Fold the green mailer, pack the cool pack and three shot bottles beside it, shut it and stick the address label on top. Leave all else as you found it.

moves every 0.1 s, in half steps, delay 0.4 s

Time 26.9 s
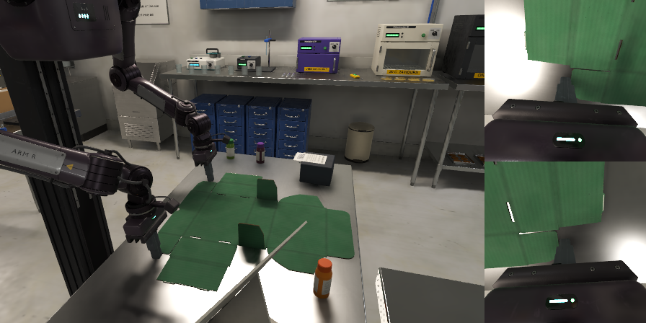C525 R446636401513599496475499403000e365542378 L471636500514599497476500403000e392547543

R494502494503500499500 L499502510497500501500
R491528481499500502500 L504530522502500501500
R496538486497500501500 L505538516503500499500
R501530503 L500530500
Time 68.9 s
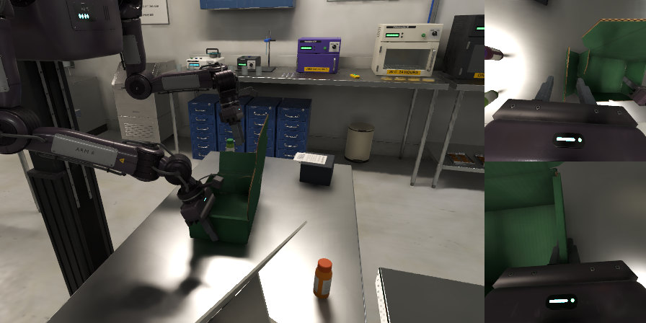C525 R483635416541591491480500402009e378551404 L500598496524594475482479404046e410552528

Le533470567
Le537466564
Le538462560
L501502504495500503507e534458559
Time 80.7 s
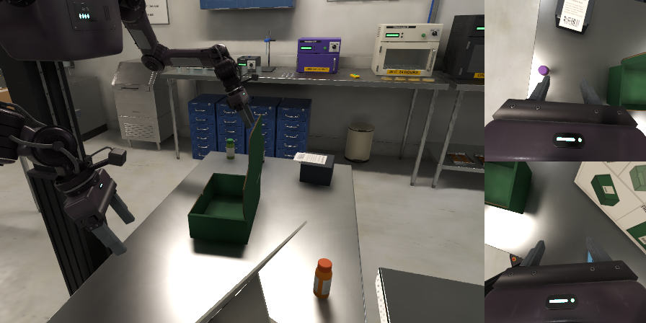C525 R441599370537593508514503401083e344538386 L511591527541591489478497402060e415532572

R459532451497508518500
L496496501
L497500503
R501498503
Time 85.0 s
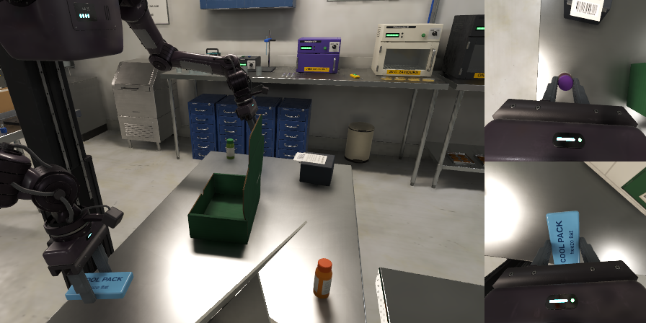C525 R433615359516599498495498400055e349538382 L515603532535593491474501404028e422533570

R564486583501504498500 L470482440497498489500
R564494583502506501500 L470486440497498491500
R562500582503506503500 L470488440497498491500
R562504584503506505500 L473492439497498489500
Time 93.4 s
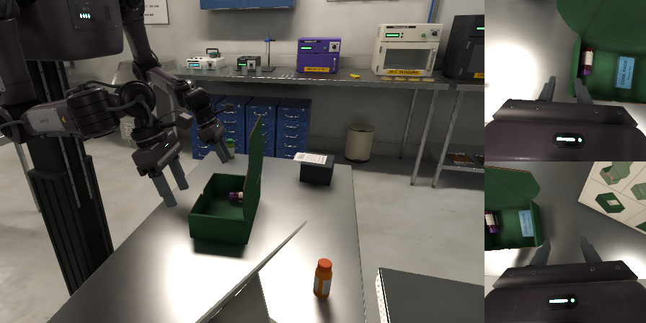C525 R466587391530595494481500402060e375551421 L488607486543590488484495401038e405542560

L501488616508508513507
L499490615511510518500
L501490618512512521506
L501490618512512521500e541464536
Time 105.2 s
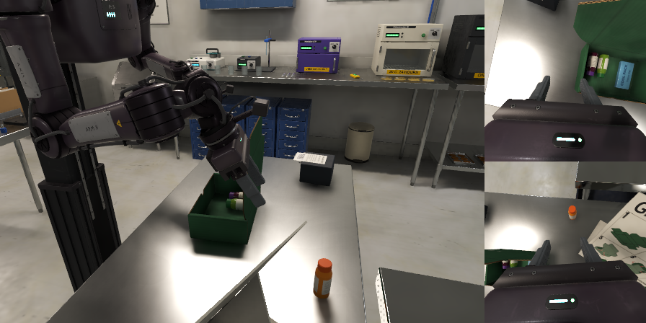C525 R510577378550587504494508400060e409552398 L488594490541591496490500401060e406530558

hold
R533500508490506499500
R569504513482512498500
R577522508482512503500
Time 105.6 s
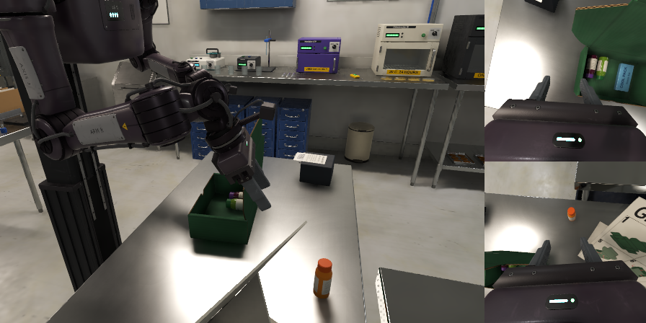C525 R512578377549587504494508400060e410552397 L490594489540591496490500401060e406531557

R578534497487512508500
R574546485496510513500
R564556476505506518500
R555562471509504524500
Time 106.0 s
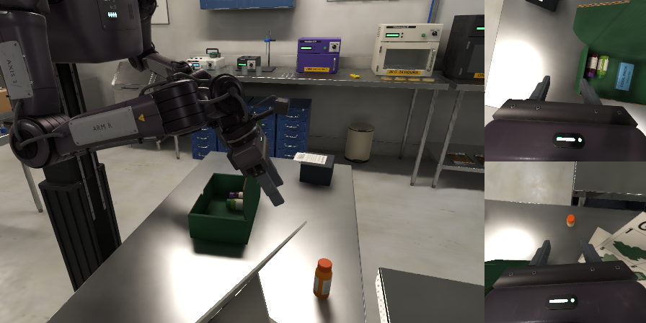C525 R521579379549587494489499401060e409550384 L489594489540591496490500401060e406531557

R552564468513502525500
R539548477511500518500
R516520490
hold
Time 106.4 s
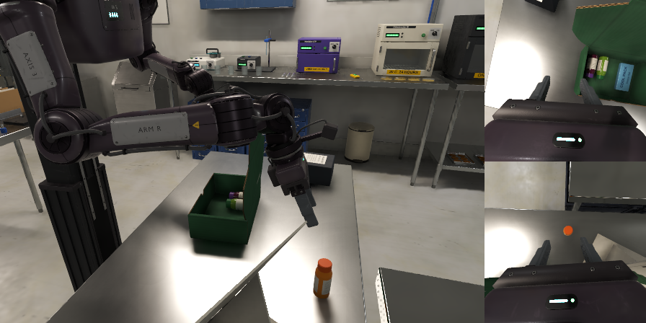C525 R537591375537592490483496401060e426545376 L489594489540591496490500401060e406531557

hold
hold
hold
R503500499
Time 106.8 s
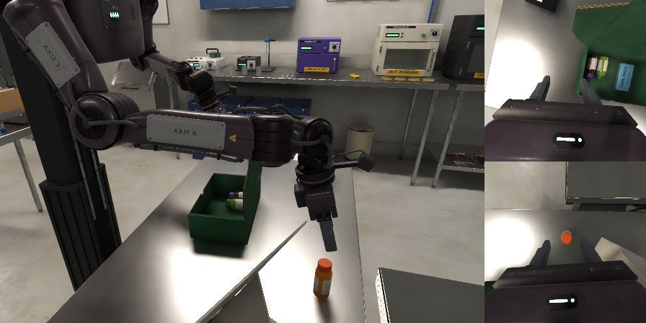C525 R544599371527596495483500401060e441539378 L490594489540591496490500401060e406531557

hold
hold
hold
R496502501
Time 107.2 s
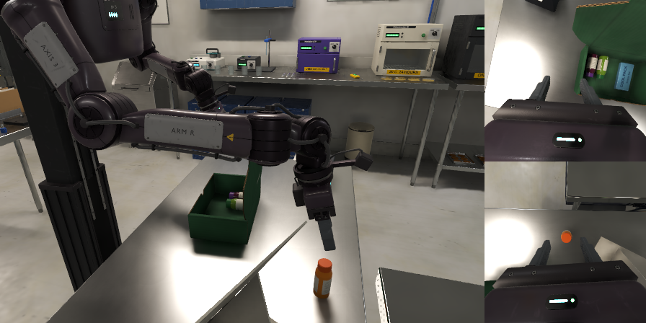C525 R543599371527596495483500401060e441539378 L489594489540591496490500401060e406531557

R496530501
R494560500500500500496
R494566500
R494560498500500500487
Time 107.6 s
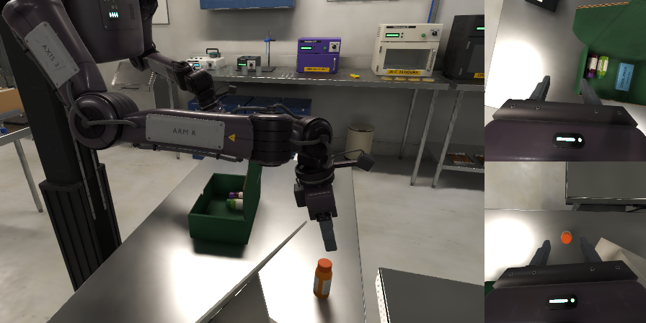C525 R544599371527596495483500401060e441539378 L489594489540591496490500401060e406531557

R496552499
R496542501500500500467
R497522501
hold
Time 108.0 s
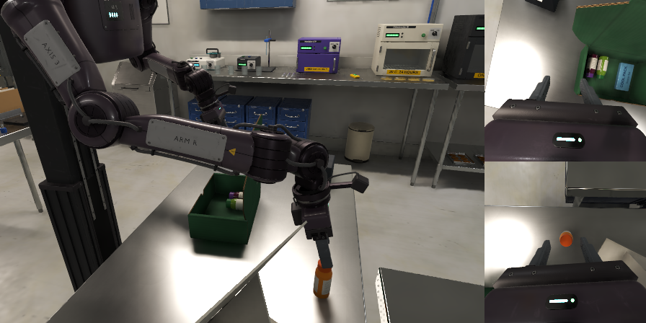C525 R543611371527596495483500401060e441539377 L489594489540591496490500401060e406531557

hold
R495494503
R494454506501500498500
R494408513504500495500
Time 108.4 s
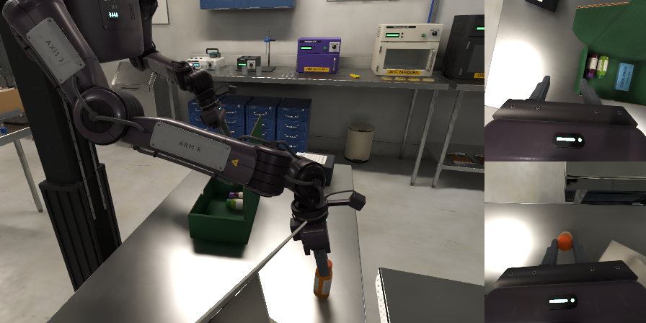C525 R543619371527596495483500401028e443537377 L489594489540591496490500401060e406531557

R481392528507500485500
R464400541509500478500e429538513
R439414535503502476500
R418426520496508480500
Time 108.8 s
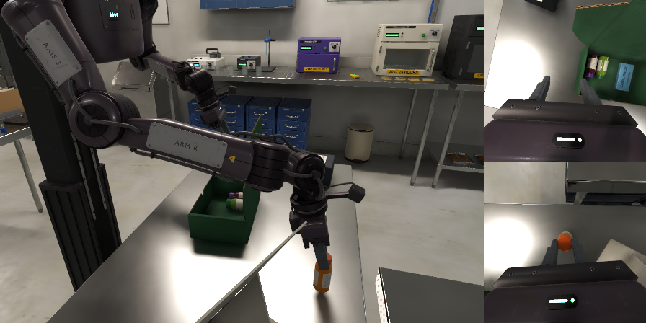C525 R542612372528596496483501401028e441539377 L490594489540591496490500401060e406531557

R403442501488514484500
R397452489483518488500
R392458483482518490500
R397462482483516493500
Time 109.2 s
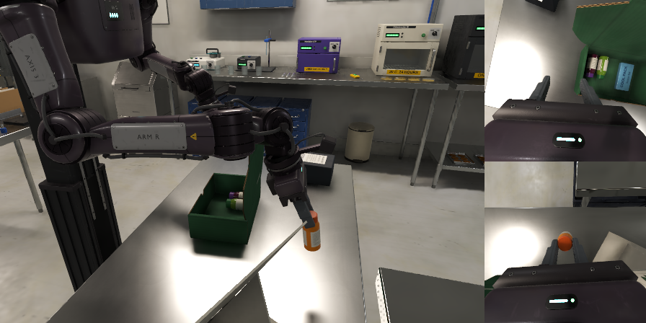C525 R533592379542591498482506402028e425547379 L489594489540591496490500401060e406531557

R433476492489510494500
hold
R498498499
hold
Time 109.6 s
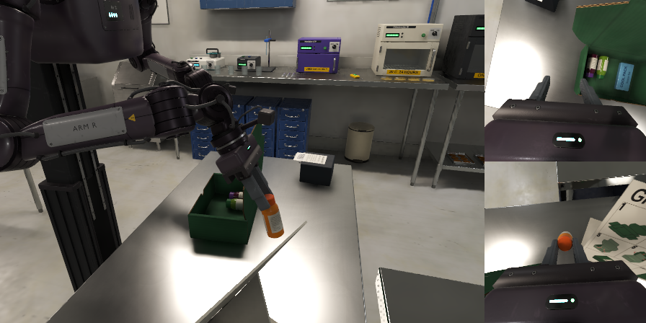C525 R510582377549585482470496405028e400547370 L489594489540591496490500401060e406531557

hold
hold
R493498502
hold
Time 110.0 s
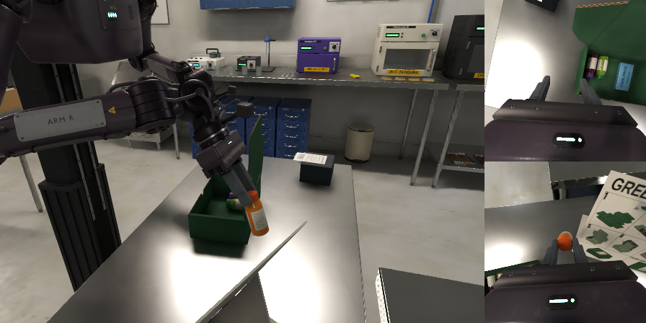C525 R505580376549584477467494406028e393542362 L489594489540591496490500401060e406531557

hold
hold
B497501500
B487504499
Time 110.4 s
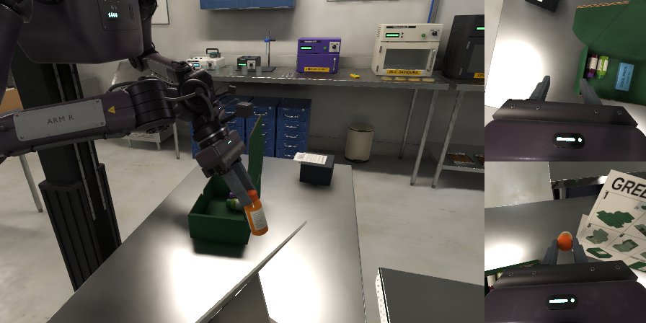C525 R504580376549584477467494406028e392542362 L489594489540591496490500401060e406531557

B474508498
B461513497
B451516497
B445517497
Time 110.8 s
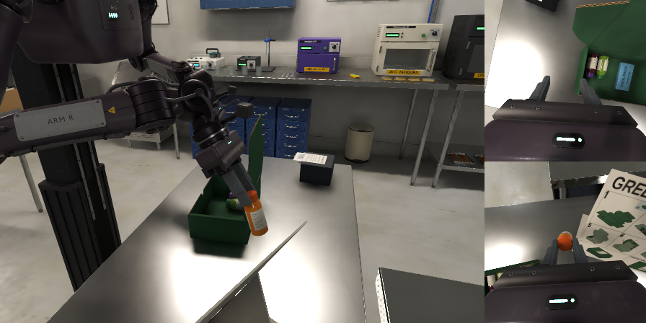C525 R504580376549584477467494406028e392542362 L489594489540592496490500401060e405531557

B443518497
B446518496
B452515497
B462512498
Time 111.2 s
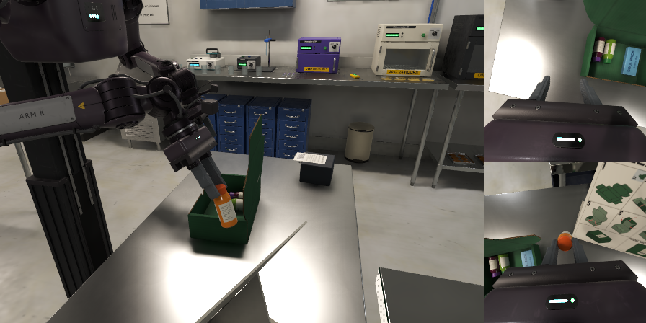C525 R486580385549584477466494406028e376541369 L471594498540591496489500401060e392530566

B473509498
B486505499
hold
hold
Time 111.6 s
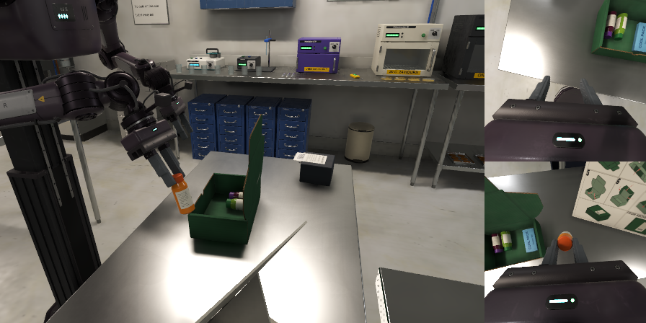C525 R463580396549584476465494406028e354542382 L450594509541591495488500401060e371531576

hold
hold
hold
R495496509 L492498504 B500500500
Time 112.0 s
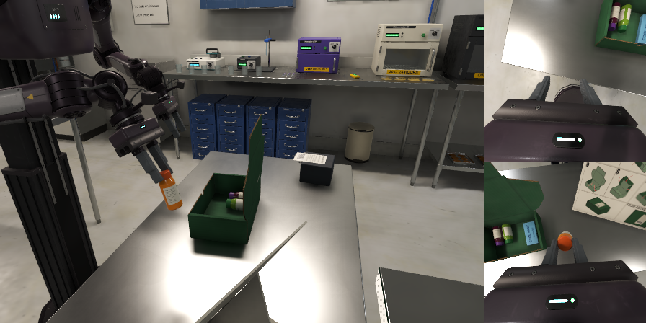C525 R458580398549584476465494406028e346542386 L445594512540591495488500401060e364531580

R520508538501496496500
R544522566502492494500
R553528578501492496500
R550526581502492494500
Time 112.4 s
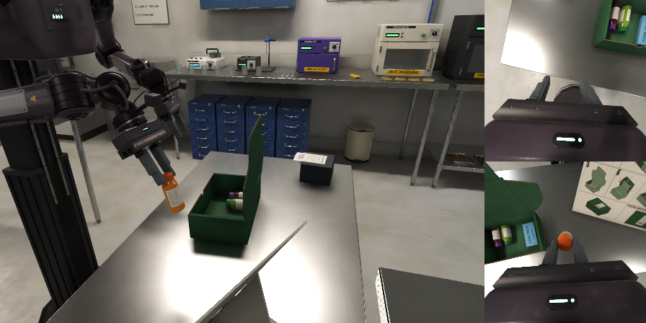C525 R459580398549584476465494406028e347542386 L446594511540591495488500401060e364531580

R546522586502490492500
R544522585502490494500
R544522585502492494500
R547524584502492494500
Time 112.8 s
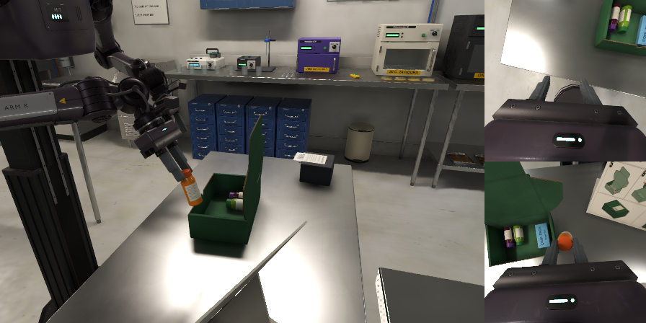C525 R469585412552583480469496405028e358540381 L447595511540591495488500401060e364531580

R550524583502490494500
R545522577502490494500
R525512546
R506502514 L496498499
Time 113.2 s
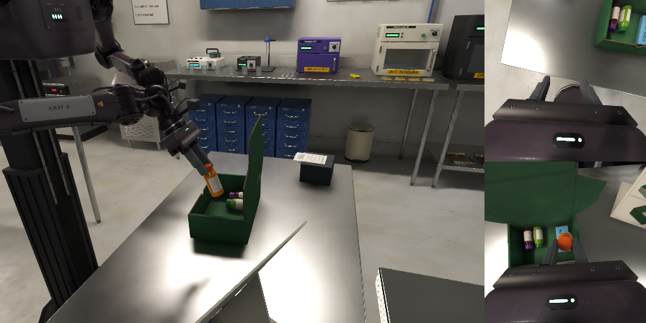C525 R479591430557580484475498403028e374540383 L446594511540591495488500401060e364531580

R496498499503500499500
hold
hold
R498498499
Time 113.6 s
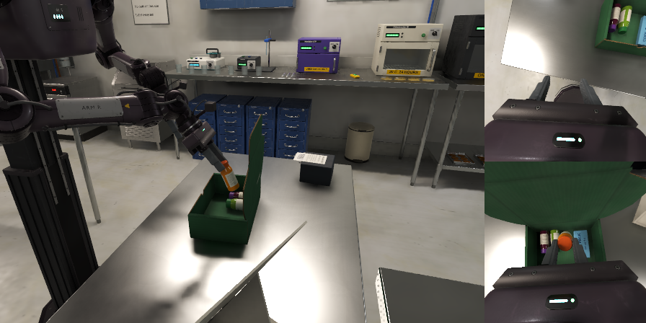C525 R488595443560579487480499402028e386541392 L447595511540591495488500401060e364531580

hold
hold
R498498499
hold
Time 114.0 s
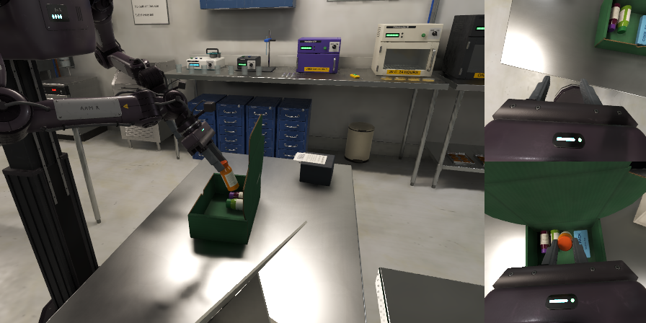C525 R487595443560579488480500402028e385541392 L446594511540591495488500401060e364531580

hold
R516536497e516498509 L518494489502512501500
R532572493 L537488482506524502500
R535584490 L544486480508528502500
R530578491 L545488478506528502503
R519564493 L543488478506528502500
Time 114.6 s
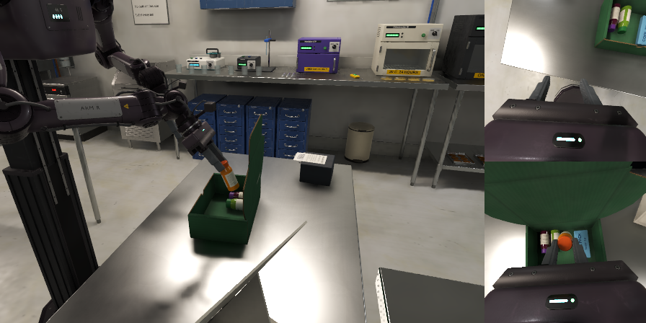C525 R488595443560579488480500402028e385541392 L446594511540591495488500401060e364531580

R501546498500498500500 L540486481508528502500
R476532503501498511500 L540486481506528502500
R458526506504500520500 L540486479506528502500
R456536505505500525500 L540486479508528502500
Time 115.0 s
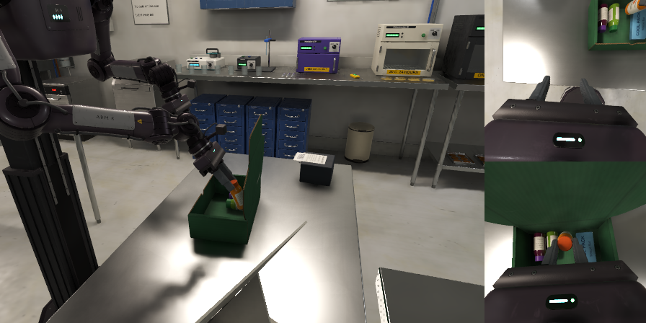C525 R495612442560579488480500402028e391541398 L456592507537592491468504405060e362542563

R468548502504500526500 L542488480508528502500
R483558501506500529500 L546488481506528502500
R493554502504500526510 L545488483506528502503
R495532503503500516500 L541486482506528502500
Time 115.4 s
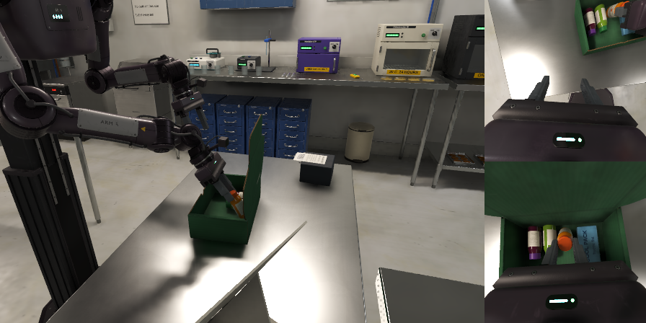C525 R492619443555583489481500402028e391542402 L465589503533593488448507415063e368550542

R491500501 L540484481506528502500
R481456500e484504476 L538484480506528500500
R474422502e472506464 L535486482506524500500
R479442500 L520490490504514501500
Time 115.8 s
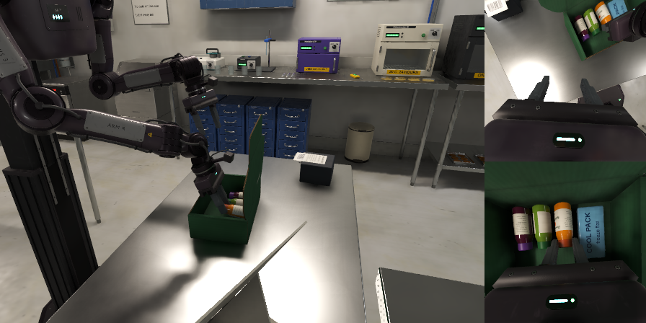C525 R488631443537592492481500402028e394543410 L475587498529595485431510429063e379552527

R492478500 L505496497502506501500e506498500
Le490504512
Le489504513
Le490504512
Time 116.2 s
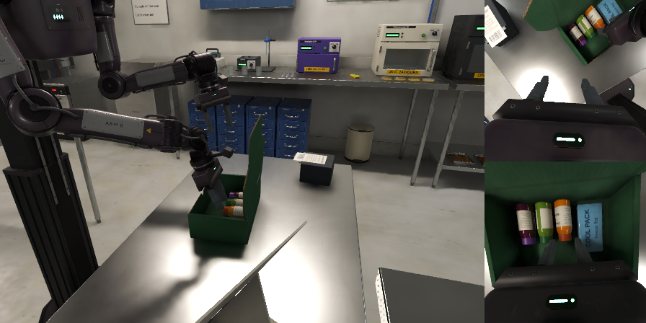C525 R485624444535593493481500402038e390544406 L484584494525596484417512445066e391550518

R498484499 L505496497500504500500
R497448497 L523492488504514501500
R495432494 L530490484504520501500e540492494
R497460495 L518492491e519496500
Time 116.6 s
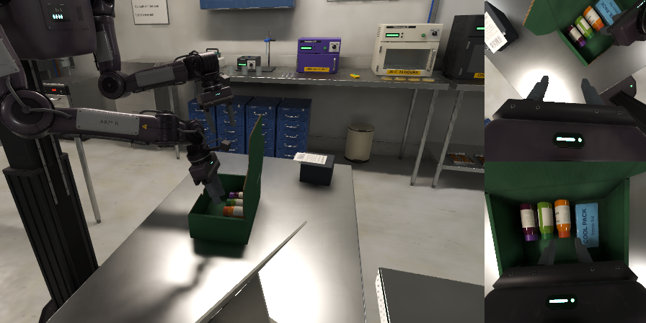C525 R484621444535593493481500402038e389544405 L485584494524596484416512447066e390550518

Le505502506
R495492496502500501503 L502496501503504499500
R489466476505500504500 L516492495504514499500
R484444451509500505507 L534488485506522502503
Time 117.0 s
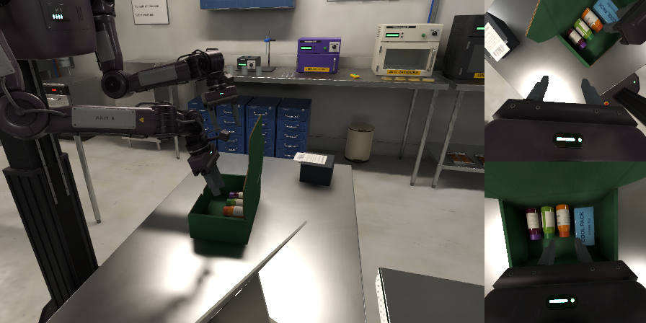C525 R484612443536593493481500402038e387544404 L490583492521596484411512455066e394549517

R481434433511500506500 L542488480506526502500
R479432426510500507505 L542486480506528502500
R479432426510496507500 L541486483506528502500
R481442435508492507500 L538486487506526502500
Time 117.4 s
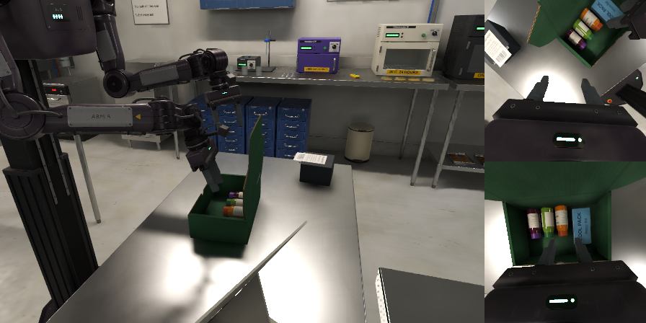C525 R483610442535594494481501402038e384545404 L491582491521597484410513459066e397549517

R488468465e510502555 L521492494504516501500
R494490492e500502527
Re494502513
Re493500510
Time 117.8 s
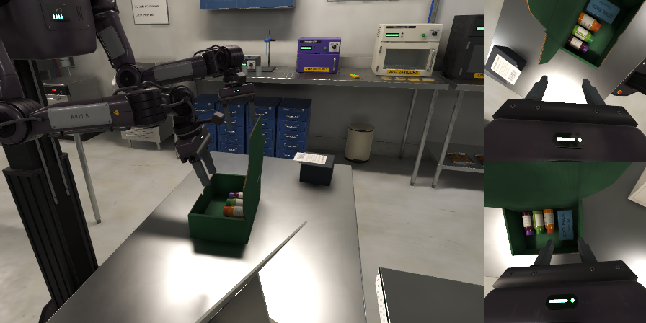C525 R479593425530595503482509402048e377549413 L502580486515598485402512482069e410544514

hold
Re496500507
R503490490500492500505 L507498498500504500500
R508470467497470503500 L524492491502516501500
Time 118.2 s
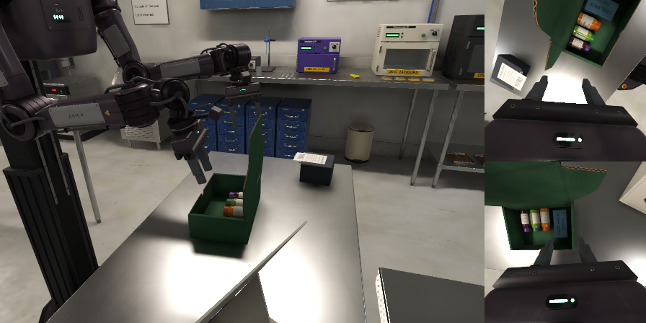C525 R478589420528596506484511402048e376550422 L505579486513598486401512489069e414542513

R512460456495462503500e548484528 L529488488504520501500
R508476475497476501500e524492516 L517492493504512501500
Re504500501
R494496500
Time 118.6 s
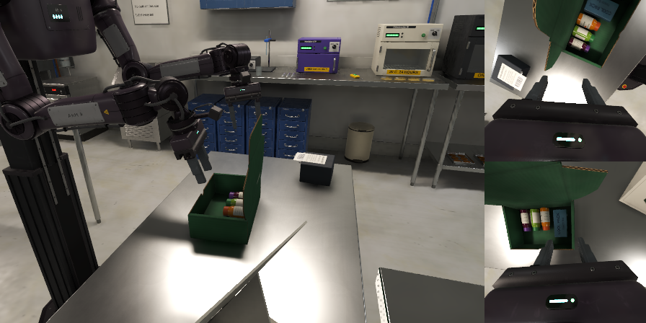C525 R478589419528596507487511401048e375550425 L505579485513598485401512490069e415542513

R494496498500500500503 L496496501
R509494492496478501500e519494493 L513494493502510501500
R526488483489452501504 L533492487504522501500
R534486477487438500500 L530494491504518501500
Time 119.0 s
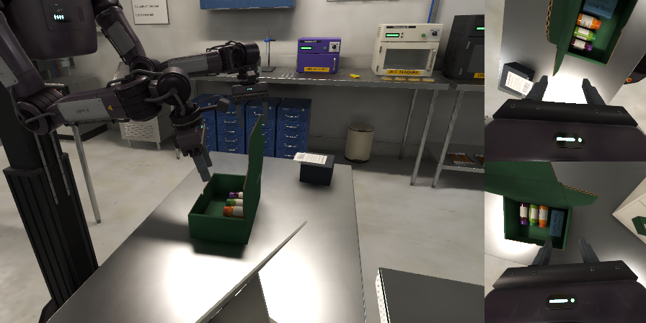C525 R480584413525596510505509401053e380549429 L510578484511599487401511500069e420539513

R536486478488436498503 L512496495
R531484480486436498500
R529482482486436498504
R529484482486436498500
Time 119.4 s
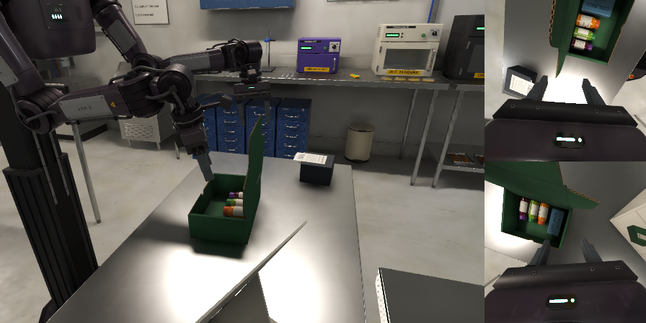C525 R482582411523597510522505403060e384547428 L513576482510599487401511508069e425535513

R531486480485436500503 L496498501
R534486477487436500500
R534486479488438498500
R521490488492460500500
